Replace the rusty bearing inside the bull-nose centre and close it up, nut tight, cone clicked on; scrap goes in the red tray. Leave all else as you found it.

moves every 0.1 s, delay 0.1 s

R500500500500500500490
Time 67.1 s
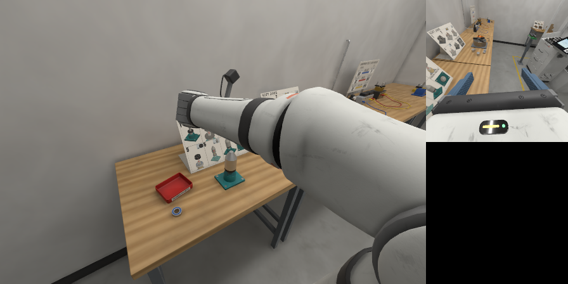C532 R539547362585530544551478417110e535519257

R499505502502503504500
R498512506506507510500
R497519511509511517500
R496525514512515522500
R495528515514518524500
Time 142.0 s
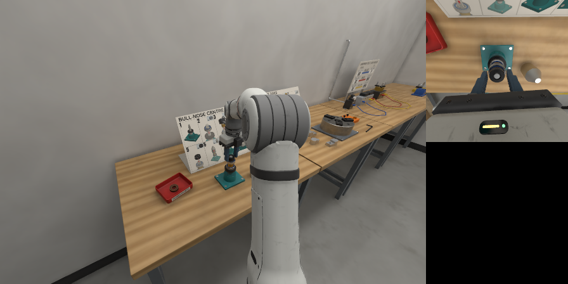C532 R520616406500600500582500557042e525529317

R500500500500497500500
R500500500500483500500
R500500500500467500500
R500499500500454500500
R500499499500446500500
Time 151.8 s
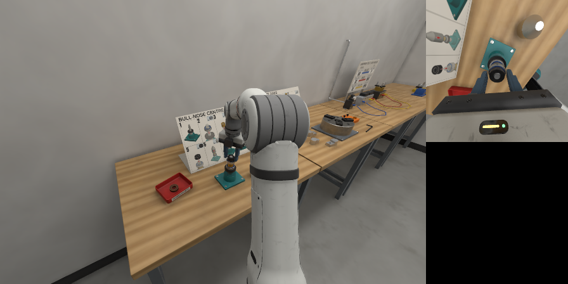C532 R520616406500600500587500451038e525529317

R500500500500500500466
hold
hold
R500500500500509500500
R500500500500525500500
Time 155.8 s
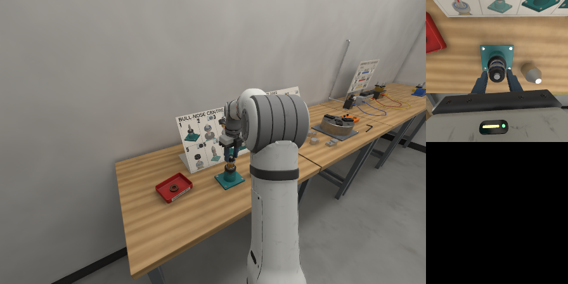C532 R520616406500600500579500561042e525529317

R500499500500454500500
R500500500500446500500
R500500500500443500500
R500500500500442500500
R500499499500442501500
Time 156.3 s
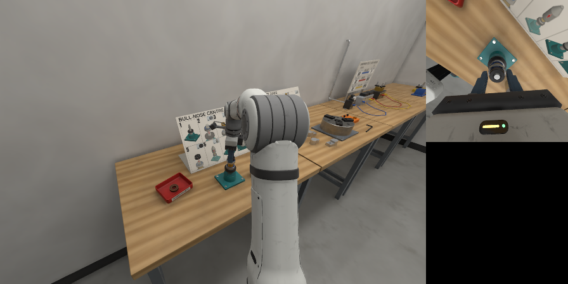C532 R520616406500600500490500599042e525529317

R500500499500442501500
R501500500500442500500
R500500500500441500500
R499500500500441500500
R500500500500442501500
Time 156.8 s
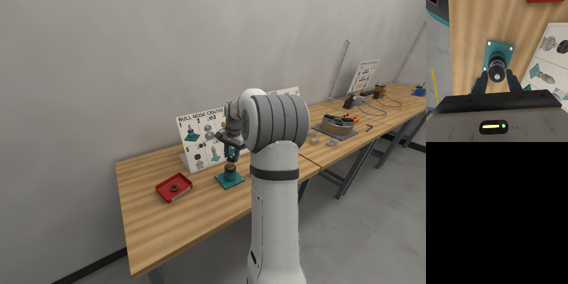C532 R520616406500600500412500548042e525529317

R500499500500442501500
R500499500500442500500
R500500500501442500500
R500500500501442500500
R501500500500442500500
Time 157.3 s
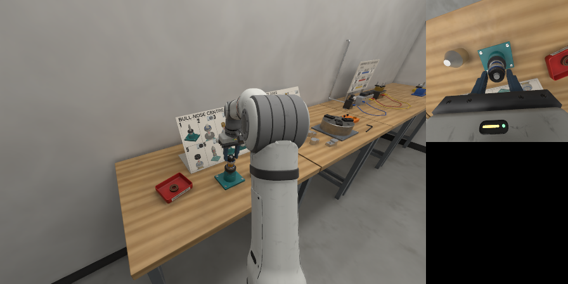C532 R520616406500600500416500446042e525529317

R500500500500442500500
R500500500500442500500
R500499499500442500500
R500499499500442500500
R500500500500442501500
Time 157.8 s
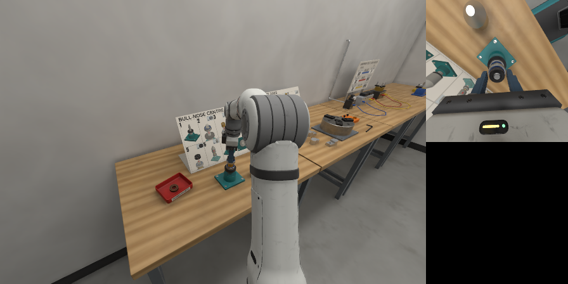C532 R520616406500600500507500400042e525529317

R500500500500442501500
R500500500500444500500
R500500500501457500500
R500500500500472500460
R501500500500487500460
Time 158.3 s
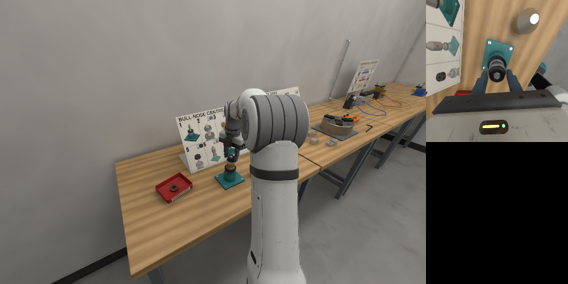C532 R520616406500600500584500445042e525529317

R500500500500496500460
R500499500500500500462
hold
hold
R500499499500503500500
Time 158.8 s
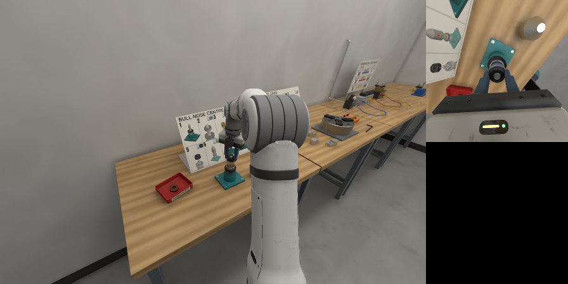C532 R520616406500600500587500451032e525529317

R500499499500516500500
R500499499500532500500
R500499499500546500500
R500499499500554500500
R500499499500557500500
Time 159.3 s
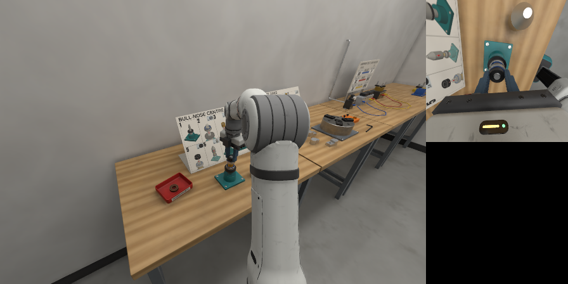C532 R520616406500600500542500409032e525529317

R500499499500558500500
R500499500500558500500
R500499500499558500500
R500499500499558499500
R500499500499558499500
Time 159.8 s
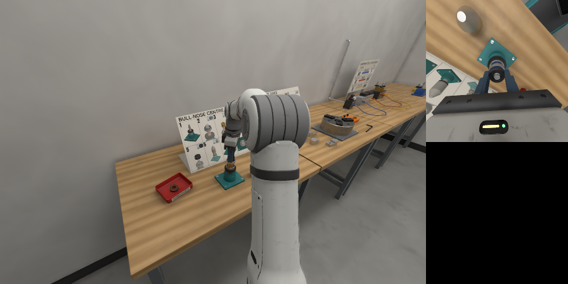C532 R520616406500600500450500413032e525529317

R500499500500558500500
R500499500500558500500
R500499500500558500500
R500499500500557500500
R500499500500557500500
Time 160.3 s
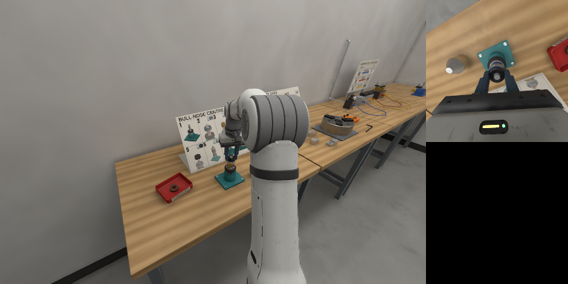C532 R520616406500600500401500512032e525529317

R500499500500558499500
R500499500500558499500
R500499500500558500500
R500499500500558500500
R500499500500558500500
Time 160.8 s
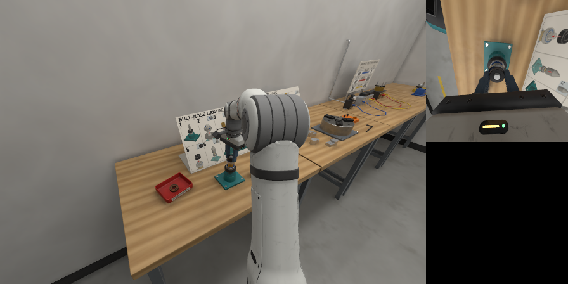C532 R520616406500600500453500588032e525529317

R500499500500558500500
R500499500499556500500
R500499500499548500500
R500499499499540500500
R500500499500534500500
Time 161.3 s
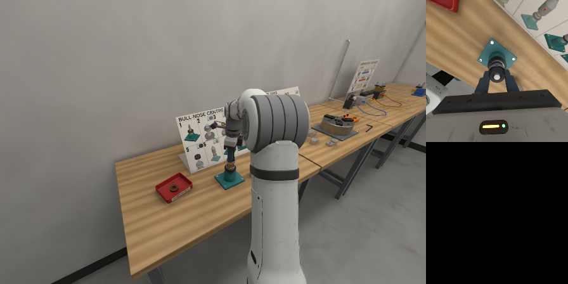C532 R520616406500600500550500587034e525529317

R500500499500530500500
R500500500499526500500
R500500500499522500500
R500500500500515500500
R500500499500507500500
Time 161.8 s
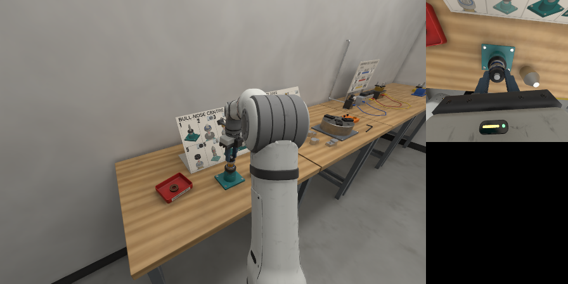C532 R520616406500600500580500560033e525529317

hold
hold
R500500499500501500514
R500500499500501500513
hold
hold
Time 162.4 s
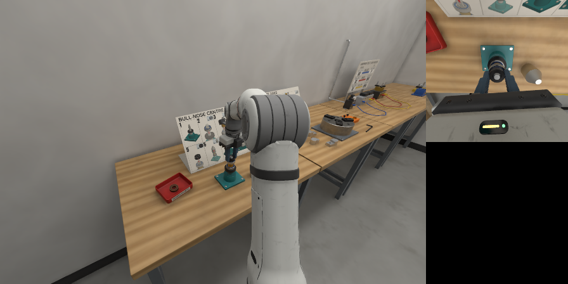C532 R520617406500600500582500558042e525529317

hold
hold
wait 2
R505493501502489500534
R510487501503476500500
R515492500505465499500
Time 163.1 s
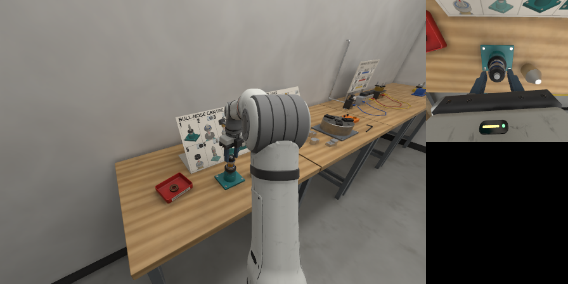C532 R521615406500600502575499566046e526528315

R518501501506459498500
R520507501506456496500
R523511500506455495500
R524513501506455495500
R520508501506455493500
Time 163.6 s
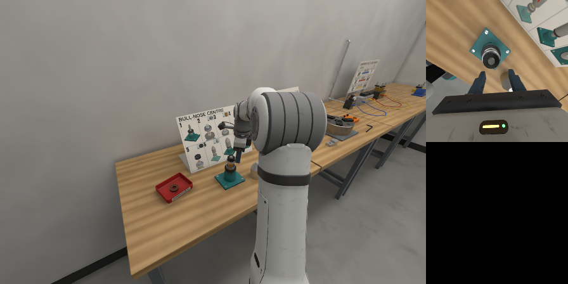C532 R531616406500599512508488599060e529526311

R519507501506456491500
R520508501506456491500
R521508500506456490500
R521508500506456488500
R520508501505456486500
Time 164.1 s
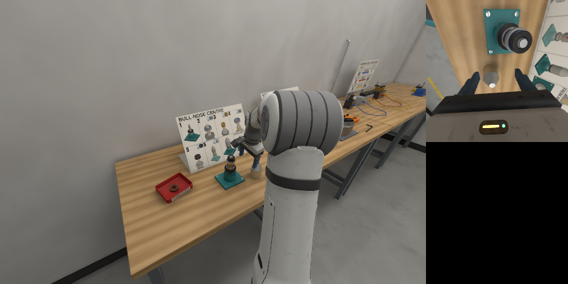C532 R542621407502597524431484571080e532525308

R520508501504458486500
R520508501503468488500
R519507500502478491500
R512505499501489495500
hold
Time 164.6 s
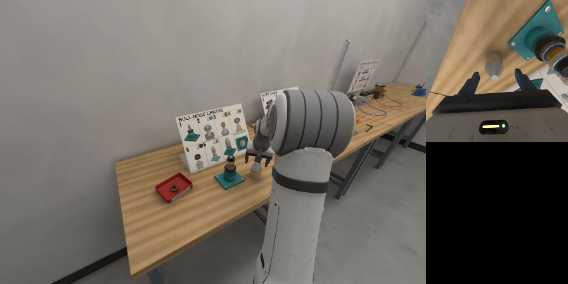C532 R553625407505595532402499519080e535525308

hold
R500500500500500499500
hold
R500500500500500500500
hold
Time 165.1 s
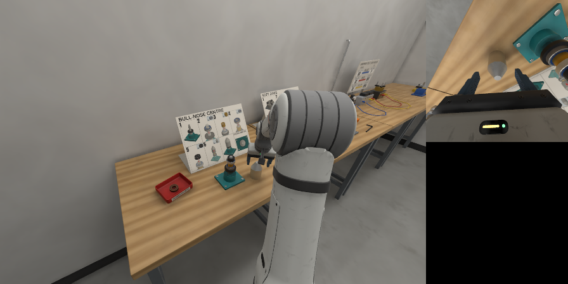C532 R553625407506594532402500519080e535525308

R500501501500500500490
R501511504
R501522507
R502530510
R502531511
R502526509
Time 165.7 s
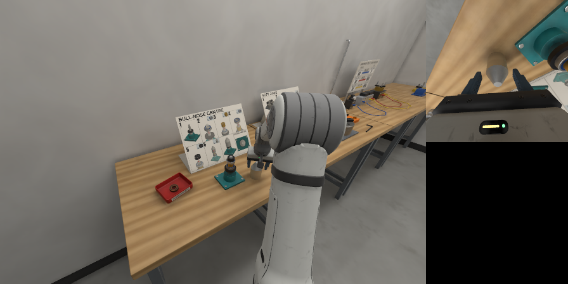C532 R554637411506595532402500518070e536529316

R501519506
R501511503
R500505502
R500501501
R500500500
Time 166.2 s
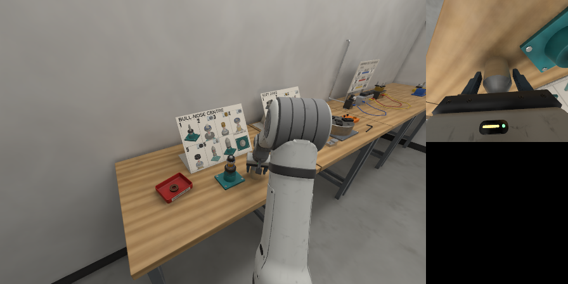C532 R554642413506594532402500519070e537532321

R500500500500500500460
R500500500500500500460
R500500500500500500460
R500500499500500500460
R500500499500500500460
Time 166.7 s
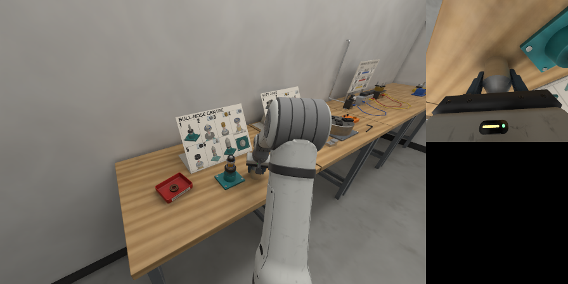C532 R554643413506594532402500519056e537532321

R500500499500500500490
R500500499500500500490
R500500499500500500490
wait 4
R500483499
R500466500
R499448501
R496441499501499500500
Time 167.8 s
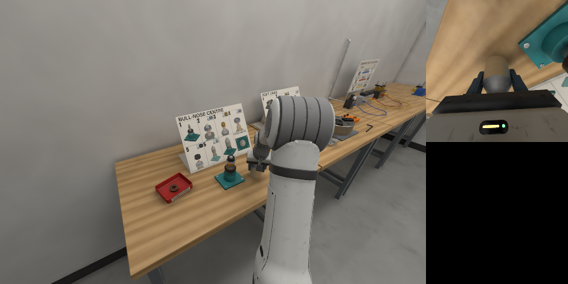C532 R554634413506595532402500519056e536529315

R489439498501498500500
R482442497500496500500
R470451495500494500500
R459462494500492500500
R450477492500490500500
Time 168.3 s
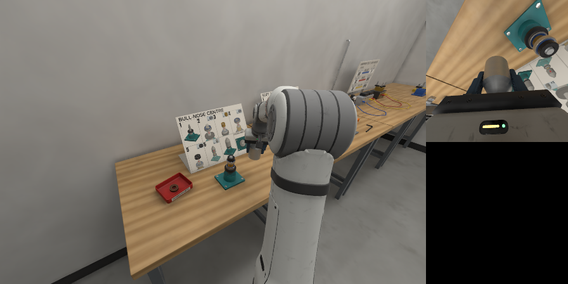C532 R544606411504595532401500512056e531523303

R447490491500489501500
R453501492500490501500
R463504493501492500500
R479503496
hold
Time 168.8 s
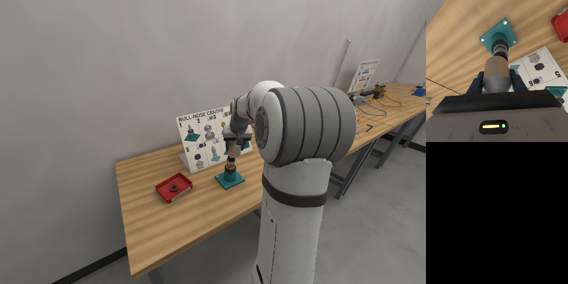C532 R521604407499594533400500495056e526522299

hold
hold
R500505499
R500512499
R501516499
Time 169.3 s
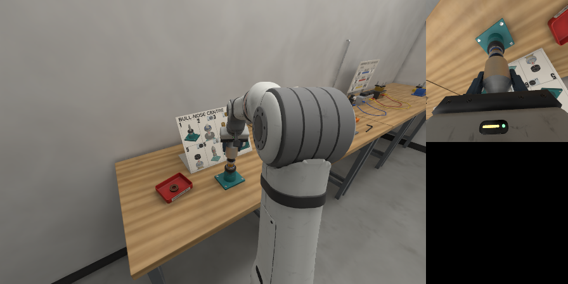C532 R520607407498594533400500495056e526522300

R500517499
R500521499
R500525499
R500523499
R500517499
